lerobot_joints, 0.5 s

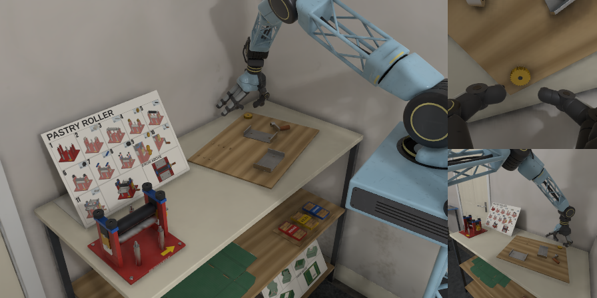R joints 8 63 -29 75 -138 -41 69, 836 -362 908, 16 -6 -98, 50 86 3, 44, tips 0 -35 158, 30 125 157, 0 32 160, -30 122 159. Torso joints 615. Camera -66 1014 1707, 51 -68 -52, -80 -60 -1
{"j1.pos": 8.4, "j2.pos": 63.3, "j3.pos": -29.5, "j4.pos": 75.5, "j5.pos": -138.1, "j6.pos": -41.5, "j7.pos": 68.8, "grip.pos": 29, "thumb_x.pos": 0.0, "thumb_y.pos": -34.8, "thumb_z.pos": 157.7, "index_x.pos": 30.3, "index_y.pos": 124.8, "index_z.pos": 156.7, "middle_x.pos": 0.0, "middle_y.pos": 32.3, "middle_z.pos": 160.1, "ring_x.pos": -30.3, "ring_y.pos": 122.3, "ring_z.pos": 159.2, "t1.pos": 614.7}

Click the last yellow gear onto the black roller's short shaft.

{"j1.pos": 8.4, "j2.pos": 63.9, "j3.pos": -29.1, "j4.pos": 76.0, "j5.pos": -137.3, "j6.pos": -39.4, "j7.pos": 68.1, "grip.pos": 29, "thumb_x.pos": 0.0, "thumb_y.pos": -35.2, "thumb_z.pos": 158.2, "index_x.pos": 30.3, "index_y.pos": 125.7, "index_z.pos": 156.7, "middle_x.pos": 0.0, "middle_y.pos": 32.4, "middle_z.pos": 160.0, "ring_x.pos": -30.3, "ring_y.pos": 125.6, "ring_z.pos": 155.9, "t1.pos": 614.7}
